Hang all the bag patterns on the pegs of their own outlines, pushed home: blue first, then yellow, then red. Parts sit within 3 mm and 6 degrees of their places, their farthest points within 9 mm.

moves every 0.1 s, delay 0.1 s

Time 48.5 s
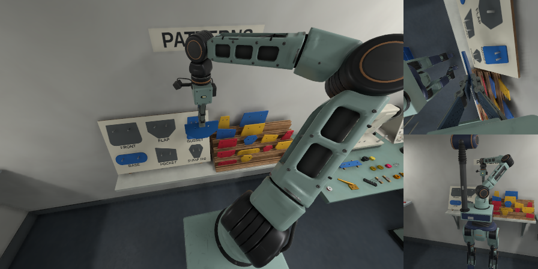C548 R493598354501600499484501599003e567525312 E490548

R448505493
R447507494
R447509499499500501500
R449511504e459510525
R453514513e461516526
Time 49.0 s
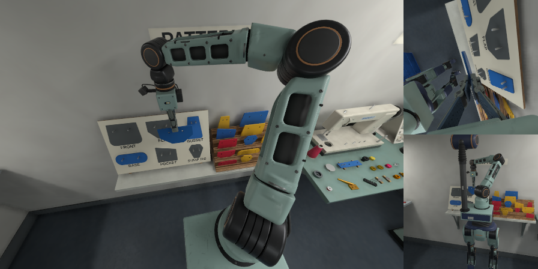C548 R464602352501600498484502599003e544526324 E490548

R458517521e463520525
R470517525500500501500
R483514525
R492510521
R497506515
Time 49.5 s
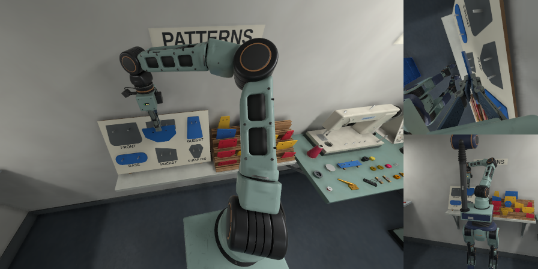C548 R447610362501600497484503599003e529535334 E490548

R499503508
R500501504
hold
hold
hold
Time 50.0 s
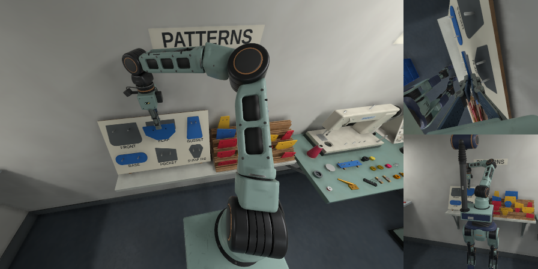C548 R447612366500600497484503599003e528536335 E490548

R499502507500500501500
R498504512
R498505512
R499504508
R500502505
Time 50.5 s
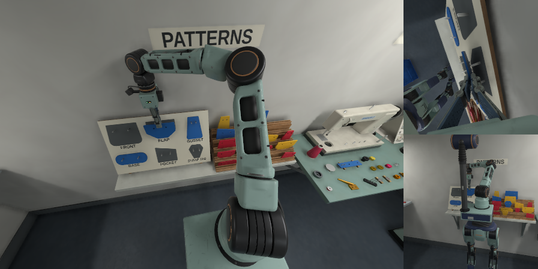C548 R446614370499600497484503599003e527538336 E490548

R500500503501500500500
hold
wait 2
R500500500
hold
R499501502
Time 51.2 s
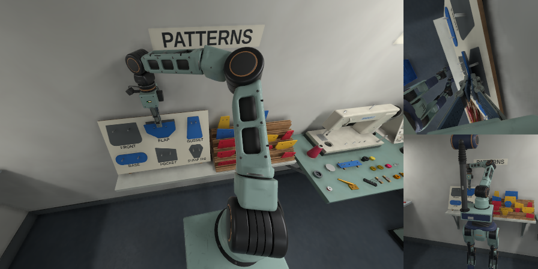C548 R446614371499600498484502599003e527538336 E490548

R498503505
R499503507
R499503507500500500504
hold
hold
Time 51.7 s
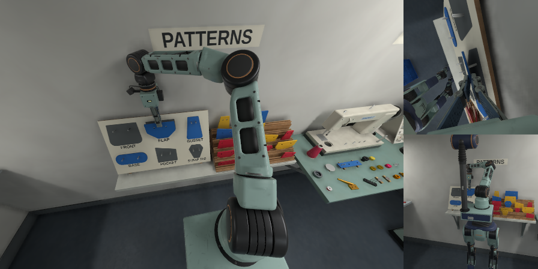C548 R445615373500600497484503599010e525540337 E490548

hold
R500499501
R499502505
R499504508
R499504506
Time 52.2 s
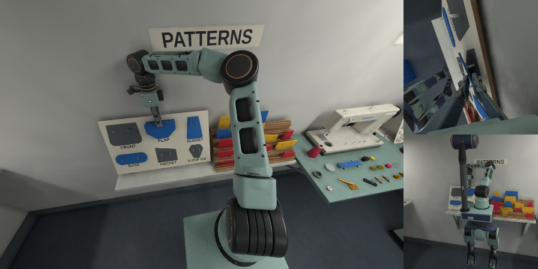C548 R445615375499600497484503599010e524541338 E490548

hold
hold
R500501501
R500500501501500500503
R500497501
R500493500e501500500
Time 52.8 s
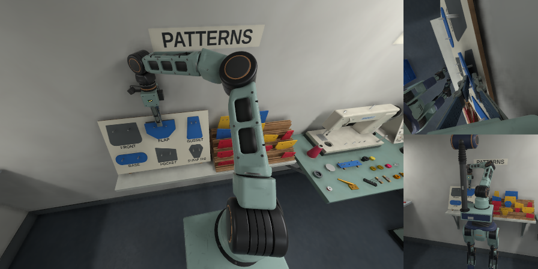C548 R445615376499600498484502599013e524541338 E490548

R500488499
R500486499
R501489494505500501500
R502496488510500501487
R501503483514500502500
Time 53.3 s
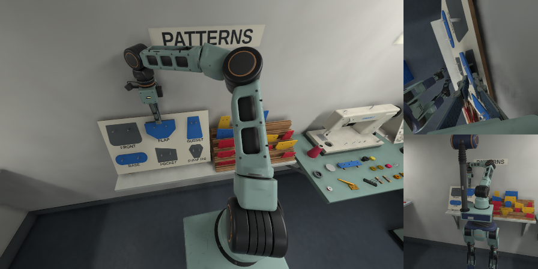C548 R446610373498600505484494599011e527535334 E490548

R498510483515500502500
R495517490513501502500
R493520499511500502500e499495495
R494516508506500502500
R496510512502500501500
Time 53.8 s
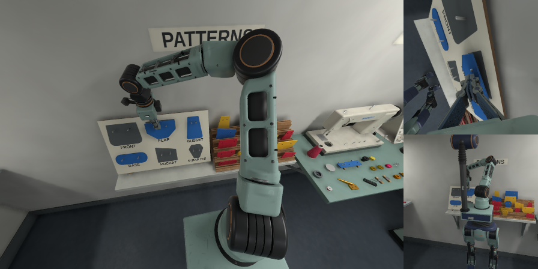C548 R443618370495596527485472595000e529529329 E490548

R497507515
R498507515
R499505511
R499503507
hold
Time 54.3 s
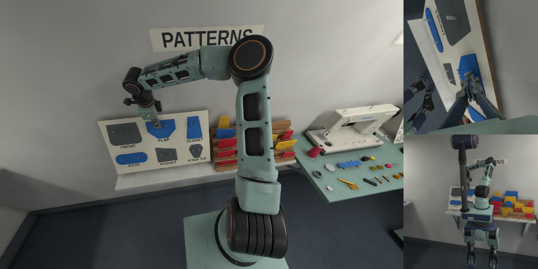C548 R442620375495596527485472595000e527531332 E490548

hold
R500500500
R502497492
R505490480
R509483469500500500519e512483484
R517478464e520479479
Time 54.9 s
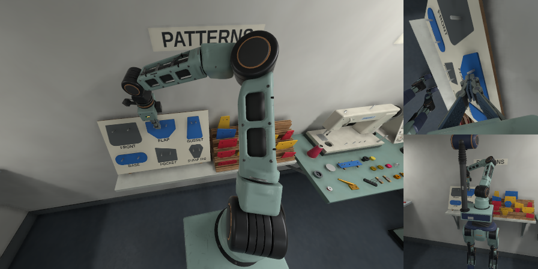C548 R444617368495596528485472595000e531526326 E490548

R527476466498500499500e527478473
R537475473e535480471
R545476483497500499500e541486472
R549478494497500499500e544494476
R551480501497500499500e545501480
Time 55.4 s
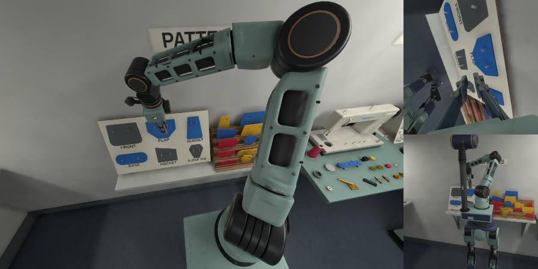C548 R462604355495596526485474595019e550517311 E490548

R552482506497500499500
R552484510497500499500
R551486512497500499500
R551487514
R552487516498500499500e533515488
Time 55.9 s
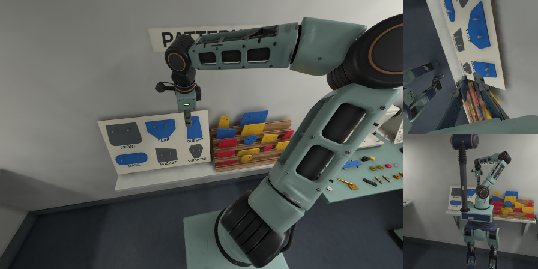C548 R490595359495597522484478596019e573522302 E490548

R551489517498500499500e529516490
R551491519e525514490
R550491519499501499500e521513491
R551492519498501499500
R550494520498500499500
